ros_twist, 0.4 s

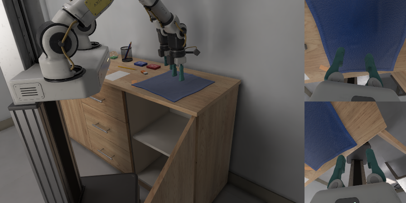R 459 72 910, 2 2 -100, 34 -94 -1, 50. L 446 308 884, 11 7 -99, 34 -94 -3, 50. Camera 316 -885 1278, 2 89 -45, 100 -5 -6

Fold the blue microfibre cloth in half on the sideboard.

right_twist: {linear: {x: -0.013, y: 0.028, z: -0.074}, angular: {x: 0.01, y: -0.02, z: 0.33}}
right_gripper: {position: 0.043}
left_twist: {linear: {x: 0.200, y: -0.047, z: -0.049}, angular: {x: 0.06, y: -0.12, z: 0.34}}
left_gripper: {position: 0.043}
